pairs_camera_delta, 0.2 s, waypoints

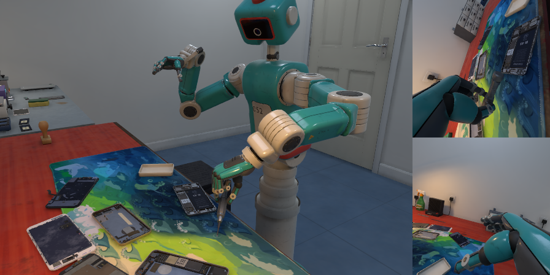R -111 -187 921, -4 82 -57, -86 -32 -40, 63, tips 10 -8 81, 14 69 82, 3 70 83, -8 70 80, -19 69 68. L 30 114 577, -14 96 23, 99 16 -5, 5, tips 10 -19 82, 11 -39 83, 4 -29 43, -6 -27 38, -14 -27 35. Camera 1108, -1 -95 -31

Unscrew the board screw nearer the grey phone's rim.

R: position x=+0 y=+0 z=+0 rotation rx=-0.1 ry=+0.0 rz=+0.1 | L: position x=+1 y=-8 z=+3 rotation rx=+10.5 ry=-8.3 rz=-0.7 grip=-5 thumb thumb_x=+2 thumb_y=-10 thumb_z=-3 index index_x=+1 index_y=+10 index_z=-3 middle middle_x=+0 middle_y=-1 middle_z=+0 ring ring_x=+0 ring_y=-1 ring_z=-1 little little_x=+0 little_y=+0 little_z=+0
